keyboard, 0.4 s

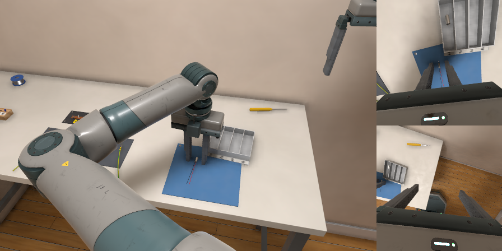R 415 360 614, 0 100 0, 100 0 -7, 128. L 22 610 551, 0 100 0, 96 0 -29, 35. Camera 626, 0 66 75, 100 0 0

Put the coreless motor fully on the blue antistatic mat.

L> r12 x1
